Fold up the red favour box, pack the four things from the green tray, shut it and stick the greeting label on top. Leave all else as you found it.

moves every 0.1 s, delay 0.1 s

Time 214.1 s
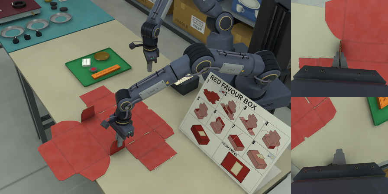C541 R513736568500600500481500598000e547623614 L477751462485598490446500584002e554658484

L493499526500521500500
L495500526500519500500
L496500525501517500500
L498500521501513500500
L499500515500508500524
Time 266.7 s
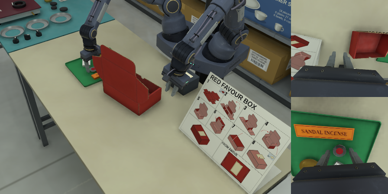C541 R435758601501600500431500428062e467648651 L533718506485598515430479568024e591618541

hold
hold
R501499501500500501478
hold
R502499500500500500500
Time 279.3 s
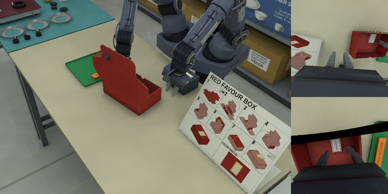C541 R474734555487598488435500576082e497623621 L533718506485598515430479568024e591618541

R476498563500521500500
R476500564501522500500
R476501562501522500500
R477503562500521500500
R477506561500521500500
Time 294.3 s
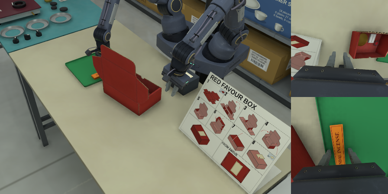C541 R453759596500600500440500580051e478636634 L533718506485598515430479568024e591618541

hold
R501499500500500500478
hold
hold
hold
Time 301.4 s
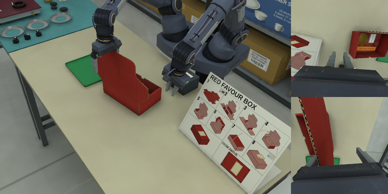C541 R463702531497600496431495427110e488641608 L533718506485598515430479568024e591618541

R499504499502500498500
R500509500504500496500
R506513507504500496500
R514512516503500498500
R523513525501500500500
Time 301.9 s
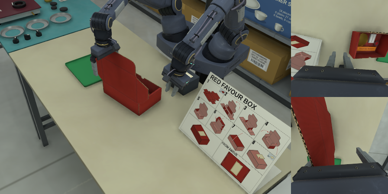C541 R464706532501600501431502427110e487642608 L533718506485598515430479568024e591618541

R529520532498500502500e493477534
R527530530495500505500
R521538524491500508500
R509537512484500516500
R500524503476500524500
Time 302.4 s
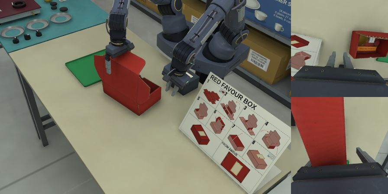C541 R477718545492599492432489428110e488629624 L533718506485598515430479568024e591618541

R498512499476500521500
R498503497482499515500
R495500495486499513500
R494499495486500513500
R495498496486500513500
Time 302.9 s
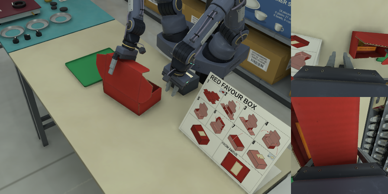C541 R475722543461583459443444440110e500620624 L533718506485598515430479568024e591618541

R498498496489499510500
Re502501494
R499500500498500502500
hold
hold
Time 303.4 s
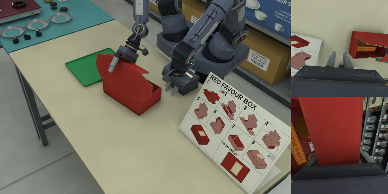C541 R474722542453572450451431447110e502619622 L533718506485598515430479568024e591618541

R500499500
hold
R500498502502501498500 L500499500499500500476
R501494504506501494500e501496506 L499498499499500499500
R503490505510500491500e494498512 L498498498499500499500
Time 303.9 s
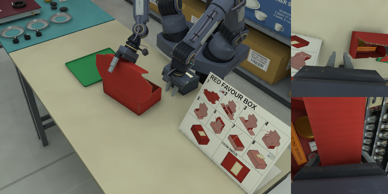C541 R474721543454575452448434446110e502618623 L533718506485598514430480568024e591618541

R505490505511500490500e486503514 L498498497499500499500
R505490506511500490500e481507514 L498498497498500498500
R503486508513500488500e478510513 L497497497498500498500
R496474512519500483500e476513510 L496496495498499498500
R490464516522499479460 L496496492497499497500
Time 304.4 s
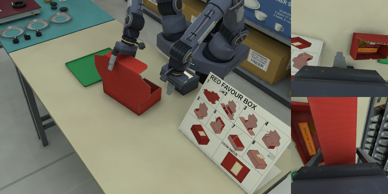C541 R475714546471591471437459434110e493622631 L531717503488599511429484568000e588619542

R477466524519499481460 L495496491497500496500
R464475532513500487460 L494496492497500497500
R455483536509504491500 L493495492497500497500
R453487536506511494460 L493495492497500496500
R457495531504523497460 L493497493498500496500
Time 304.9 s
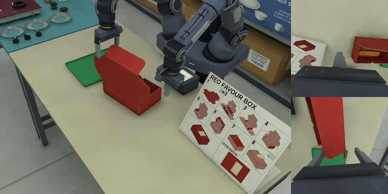C541 R458700561498600497428497430085e485627636 L528715498495600506428492569000e582621542

R462501526502535499460 L492497494499500497500
R468504521501540500460 L491498496501499497500
R472506518501540500460 L490499498503499497500
R480510512502540498460 L490500501504500498500
R486514507504540496466 L490501503505500499500
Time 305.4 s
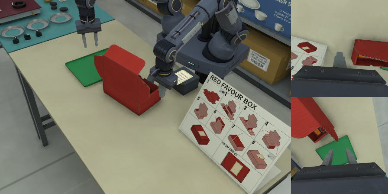C541 R439702573501600500400501490027e482629636 L522714496501600508427496568000e575627540

R496517500506538494500 L490501505506500499500
R503521495506539493500 L490501506507500499500
R508523492507539491500 L490502506507500499500
R509522492506535491500e489524483 L491502505506499499500
R506514494504522495500 L494501504504499499500
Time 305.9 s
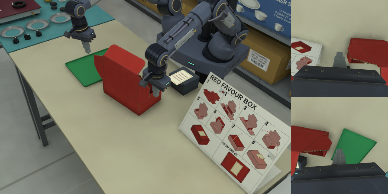C541 R438713571518598506421511560000e478640626 L516715498503598519427489567000e570634536

hold
hold
hold
R506499497 L497500505
R512500494500500499500 L494500510501500500500
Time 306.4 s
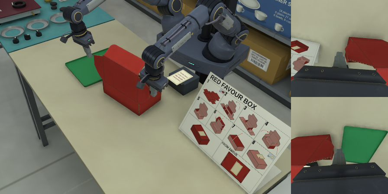C541 R439715570521598505430512570000e477641625 L515715499504598522426488566000e569635536

R516500500502501495500 L499501514505500499500
R517501508503501490500 L507502516510499497500
R521503513504501488500 L512502521513499496500
R526503513505502487500 L512502526513498496500
R532503509506503485500 L507503532514497496500
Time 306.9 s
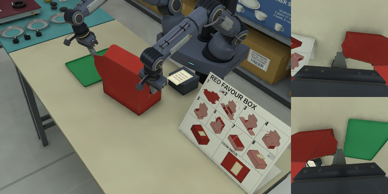C541 R448717572535593509433518572000e476642626 L516717508508593536425482563000e569636535

R534503502506503484500 L500503533516497495500
R535503491506503486500 L489503534515497495500
R531502486505502490500 L484502529511497496500
R508499497501500498500 L497500508503500500500
R482497512497499505500 L514498483495502503500
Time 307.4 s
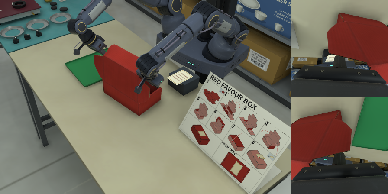C541 R464718570556581516441525577000e476646622 L513718524513581557420475554000e565641534

R467496516495498511500 L519496468488502504500e510488501
R466496510494497514500 L513496466485503505500e507488504
R479497505496498510500 L507497479490502503500
R493499502
L501499499
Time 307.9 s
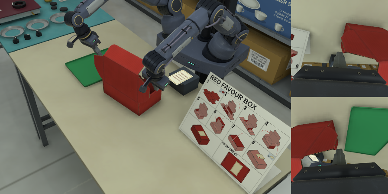C541 R451717575541591511435521573000e476642626 L519717511509591542423480561000e570636535

hold
hold
hold
R502499500
R503499500
hold
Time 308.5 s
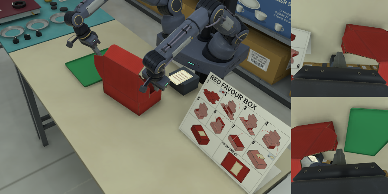C541 R451717575541591511435520573000e476642626 L519717511509591541423480561000e569636535

hold
hold
R490498504499499502500 L506499490497501501500
R480497504498499506500 L508498479494501502500
R475496493495498512500 L496496474488501504500
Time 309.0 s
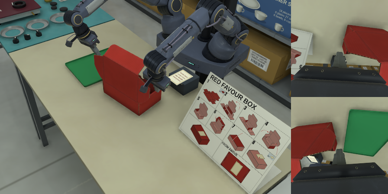C541 R446716576537592510434519572000e476642627 L520717506508592537424481563000e571635534

R479495479493498517500 L481495477483502506500
R492496480496499512500 L480496491488502504500
R505498486498499505500 L486498503
R507499494 L493500506499500500500
hold
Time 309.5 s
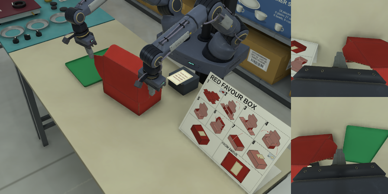C541 R442715568521598505429512570000e478639625 L512715502504597522426488567000e568635537

hold
hold
R504500501501500498500 L503500503502500500500
R506500503502501496500 L504500506504500499500
R509501505502501494500 L505501509506499498500
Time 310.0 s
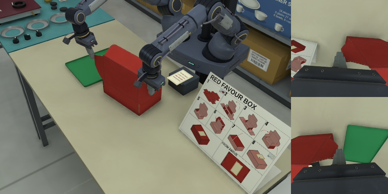C541 R443715568524597506430513570000e478640624 L513716503505597524426487566000e568635537

R512502507503501492500 L507502512508499498500
R520503511504501490500 L510503520510499497500
R527504512504502488500 L511503527512498497500
R532504507505503485500 L506504532515497496500
R535504501506503484500 L499504534517497495500
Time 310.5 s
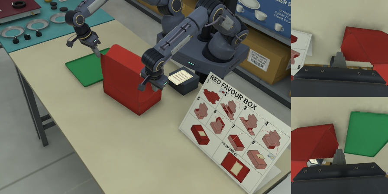C541 R454717574543590512436521574000e476642625 L518717513510590543423479560000e569636535

R536504490506503486500 L488505534515497495500
R533503485504503489500 L483504531512497497500
R509501496501501497500e497508498 L496501508503499500500
R483498511498499505500 L513498483495501502500
R468496515495497511500 L518496469488503504500
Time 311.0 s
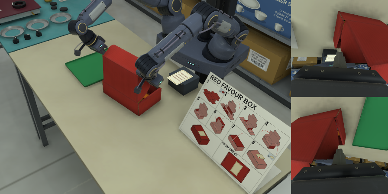C541 R460718572553584515440524576000e475645623 L516718520512584554421476556000e567640534

R467496510494497514500 L514495467486503505500
R480497505496498509500 L507497480491502503500
L503499492496501501500
hold
R501500501
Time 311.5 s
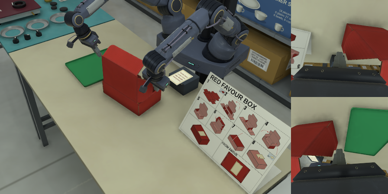C541 R451717575541590512435520573000e476643626 L519717510509591541424480562000e570636534

hold
hold
R496505491501500499500 L492506494502499499500
R492511482502500497500 L484511490504499498500
R500510484 L486510498
R513503493501501499500 L493503512
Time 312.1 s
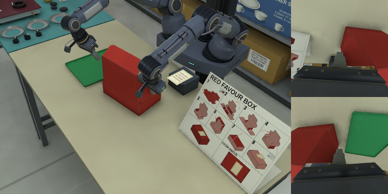C541 R449721569544589513435521573000e474650620 L514721508511589544423480560000e565645531

R521497499502501497500 L498498521503499499500
R522498498503501493500 L497499521507499498500
R521500494504502491500 L494501519510498497500
R519500492504502491500 L492501519510498496500
R520500490504502491500 L489500519509498496500
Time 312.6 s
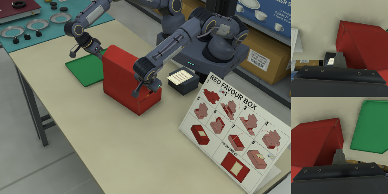C541 R460720567554582517440524576000e475652617 L511720519514582556420476555000e562648532

R518500490502502494500 L488500517506498499500
R516505497496501502500 L496504514498499505500
R514509505490500509500 L505509513490499510500
R511510510486500512500 L509511512487500512500e518460516
R509511509486500512500 L508511510486500513500
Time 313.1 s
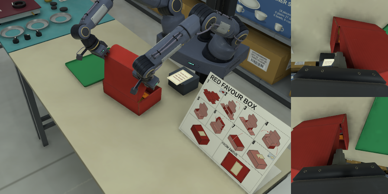C541 R467724566549587508439528574000e476643624 L510724526504586550422472556000e566638536

R507511508486500512500 L507512508486500513500
R507512507486500512500 L507512507486500512500
R507512506487500512500 L507513507487500512500
R506513505487500512500 L506513506487501512500
R505513504486500512500 L505514505486501512500
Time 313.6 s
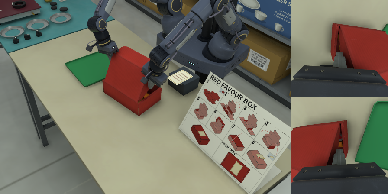C541 R470731570528595484432531567000e481630638 L513731529482595527429469564000e576624543

R503513506487500512500 L506513503487500511500
R495512512492501511500 L514513495489500507500
R487514519497501510500 L522514488490500502500
R494517521502501508500 L523517495492499498500
R504523521504501506500 L521523506494499495500
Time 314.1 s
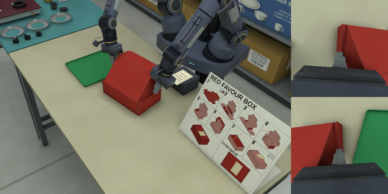C541 R468738577508596473427524564000e484626644 L521739527473596507432476569000e580621545

R511526517504501505500 L516525512496499495500
R511527514504501504500 L513526512497499497500
R511528510 L509527511498499498500
R508527508 L507526509
R505517505 L504516506
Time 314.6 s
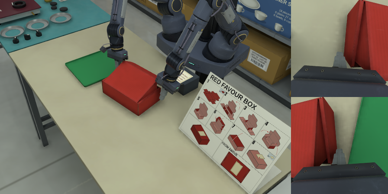C541 R473753584504597477427518566000e483629637 L527754533478597502430483569000e572626545

hold
hold
hold
hold
R498473503 L505476494500502500500
R496445504501498501500 L509455488500505501500
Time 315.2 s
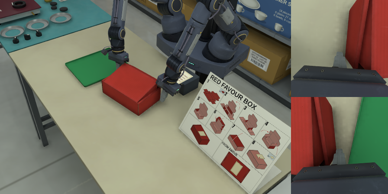C541 R473753584504597478427518566000e484627638 L528754533478598502430483569000e574624545

R499433502503491502500e524472533 L508455485500516503500
R501435496506483503540 L501468482501527504540
R503440490509474504540 L494481480501531505540
R508446485511467505540 L492489483501533506540
R513456483510464505540 L491493488499533506540
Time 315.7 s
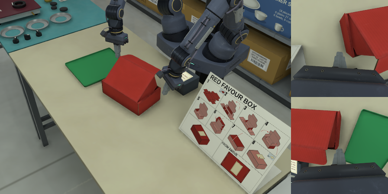C541 R473720582503599489409507542000e496616648 L528736524474596513465478591011e591621536

R519467480508463504540 L490494493498532506540
R526480475505462503540 L488496498496532507540e500512486
R532493472502462501540 L488498500495532508540e499511489
R536500471501462500540 L487499504494532508539
R538502469500462500533 L486500508493532509500
